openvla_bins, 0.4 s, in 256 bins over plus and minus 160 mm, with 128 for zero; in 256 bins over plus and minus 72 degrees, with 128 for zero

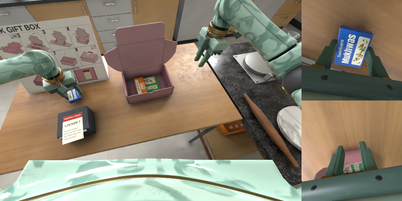R 219 -176 530, -12 53 84, 27 83 -48, 30. L -386 -31 590, -1 49 87, -88 42 -24, 54. Base. Head 0 60. Camera 1335, 0 -50 -87

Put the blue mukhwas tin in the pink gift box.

128 128 128 128 128 128 69 160 104 76 128 129 130 121 128 128 128 128 128
